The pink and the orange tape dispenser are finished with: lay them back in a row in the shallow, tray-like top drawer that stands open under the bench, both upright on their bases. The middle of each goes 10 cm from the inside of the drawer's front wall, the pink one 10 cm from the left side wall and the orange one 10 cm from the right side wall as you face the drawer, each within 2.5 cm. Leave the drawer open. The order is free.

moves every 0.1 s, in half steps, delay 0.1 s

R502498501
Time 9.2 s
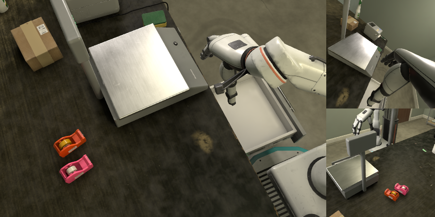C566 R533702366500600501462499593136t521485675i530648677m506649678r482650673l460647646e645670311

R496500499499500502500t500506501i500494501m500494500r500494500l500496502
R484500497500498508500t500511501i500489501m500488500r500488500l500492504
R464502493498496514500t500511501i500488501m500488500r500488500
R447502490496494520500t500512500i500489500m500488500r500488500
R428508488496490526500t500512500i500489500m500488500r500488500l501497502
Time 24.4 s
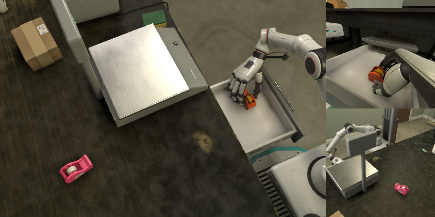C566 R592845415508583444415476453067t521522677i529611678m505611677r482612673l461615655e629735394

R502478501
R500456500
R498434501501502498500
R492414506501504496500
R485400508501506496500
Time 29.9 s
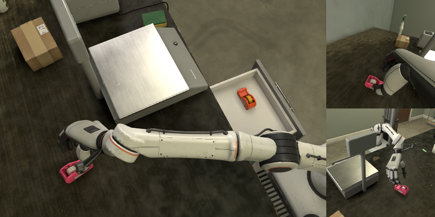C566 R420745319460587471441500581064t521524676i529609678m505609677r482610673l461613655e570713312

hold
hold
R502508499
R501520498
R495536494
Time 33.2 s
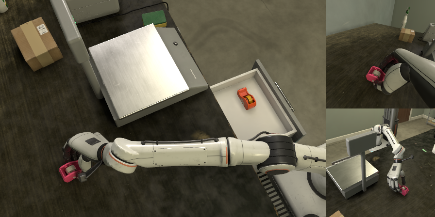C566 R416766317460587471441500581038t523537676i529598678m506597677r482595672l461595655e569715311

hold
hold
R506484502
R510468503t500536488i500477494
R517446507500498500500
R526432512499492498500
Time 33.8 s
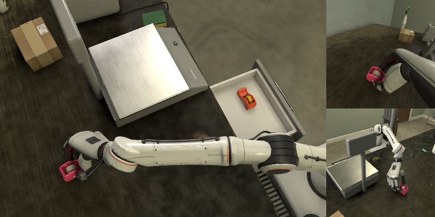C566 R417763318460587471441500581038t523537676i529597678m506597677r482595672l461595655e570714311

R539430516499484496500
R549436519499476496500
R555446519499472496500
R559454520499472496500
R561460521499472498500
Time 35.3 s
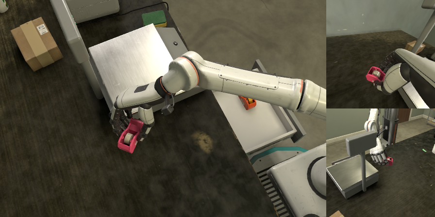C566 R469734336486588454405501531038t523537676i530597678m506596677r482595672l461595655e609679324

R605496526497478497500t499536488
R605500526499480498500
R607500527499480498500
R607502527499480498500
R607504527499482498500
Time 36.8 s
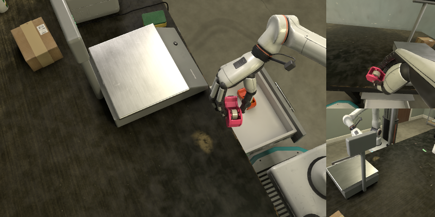C566 R552747359504588452401497488038t522537676i530597678m506596677r482595672l461595655e641670317

R577566534499488496500
R575572536499490496500
R571576534499488496500
R567578533499488496500
R565582534499488496500
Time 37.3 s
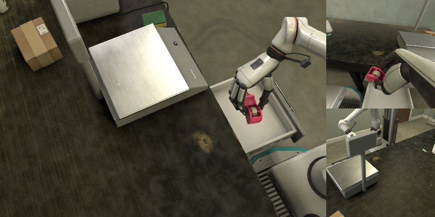C566 R573766369509588453403498478038t522537676i530597678m506596677r482595672l461595655e639672326

R561586533499488498500
R555588533499488498500
R551588532501488498500
R548590529501488498500
R546594527501490498500
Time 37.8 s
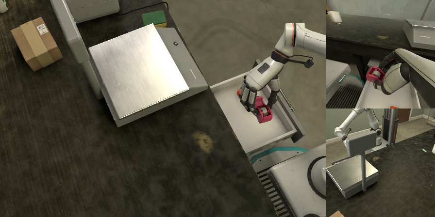C566 R589789378515587453405499468038t522537676i530597678m506596677r482595672l461595655e635677344

R540594525502490499500
R537594522502488499500
R531590514502490499500
R526586510502492499500
R519572506502494501500
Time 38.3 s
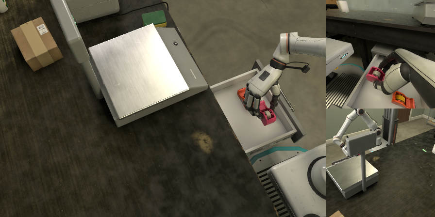C566 R600816385520586454409499459038t522537676i530597678m506596677r482595672l461595655e633689364

R511558504504496501500
R506538500
R504524499
R502512499
hold
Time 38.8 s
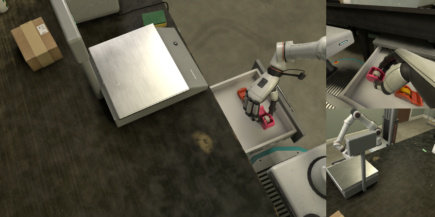C566 R603831386522587455410500456038t522537676i530597678m506596677r482595672l461595655e632697372

hold
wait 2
R500498500
hold
hold
R498510499
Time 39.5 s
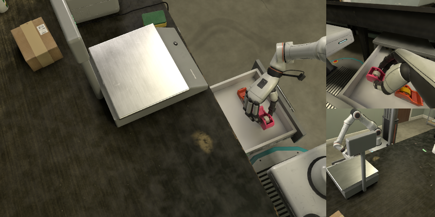C566 R603832386522587455410500456038t522537676i530597678m506596677r482595672l461595655e632697372

R498522499500502500500
R501534498
R501540498500502500500
R500538500
R500530500
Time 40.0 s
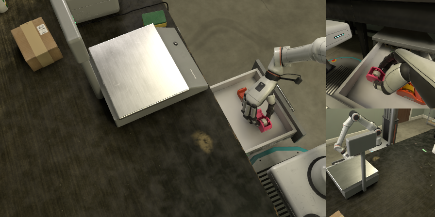C566 R602840386522586455410500457038t522537676i530597678m506596677r482595672l461595655e631702376

R501520498
R501512498
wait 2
Rt499519495i499489497m500494498r500497499
Rt499500500i500499500m500499500r500499500
Rt500499500i500501500m500501500r500501500l500501500
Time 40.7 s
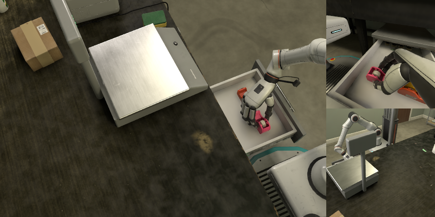C566 R602844386521587455410500457038t522537676i530597678m506596677r482595672l461595655e630705379

R502502499t500499500i500502500m500502500r500502500l500502500
R502502499t500499500i500502500m500503500r500503500l500503500
Rt500498500i500502500m500503500r500503500l500504500
Rt499491500i500508500m500508500r500509500l500513500
Ri500508500r500509500l500512500
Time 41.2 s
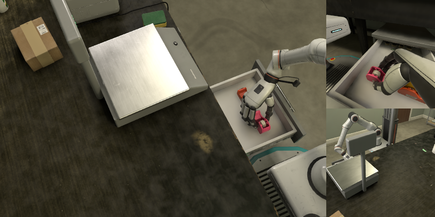C566 R602845386521587455410500457045t522533677i530600678m506600678r482598672l461598655e630705379

Rt499494500i500505500r500507500
Rm500502500r500503500
hold
hold
R501492498
R501480498
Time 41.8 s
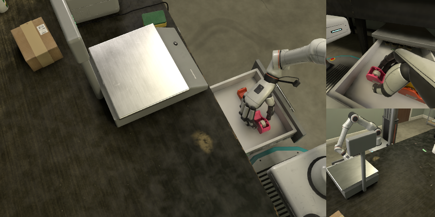C566 R602845386521587455410500457060t521525677i530607678m506607678r482608672l461610655e630705379

R500460500
R502438501
R502418501t500495500i500505500m500506500r500506500l500506500
R501404498t500490500i500510500m500510500r500510500l500511500
R501400498t500491500
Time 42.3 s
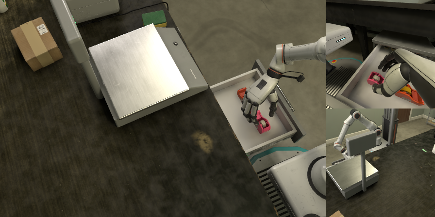C566 R602831386521587456410500457062t521525677i530608678m506609678r482609672l461612655e632696372

R500400500
R500414500
R500430500
R501450498
R501464498
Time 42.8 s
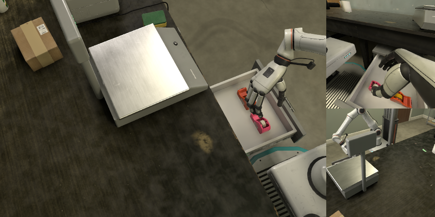C566 R602807386521587456410500457079t521516677i530617678m506617678r482617672l461621655e635685358

R501480498
hold
R502498501
hold
hold
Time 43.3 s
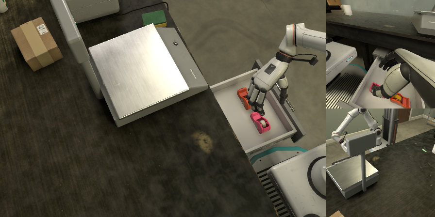C566 R602802386521587455410500457080t521516677i530617678m506617678r482617672l461621655e635683356

hold
hold
hold
hold
hold
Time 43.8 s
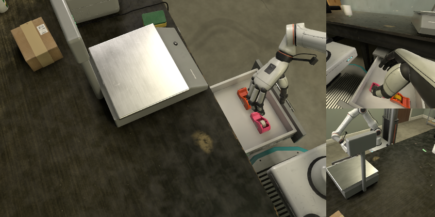C566 R602802386521587455410500457080t521516677i530617678m506617678r482617672l461621655e635684356

hold
hold
hold
hold
hold
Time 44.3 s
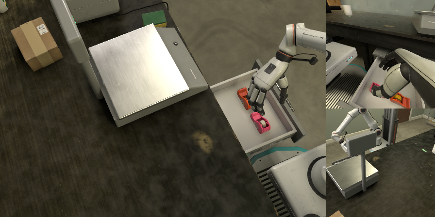C566 R602802386521587455410500457080t521516677i530617678m506617678r482617672l461621655e635684356

done
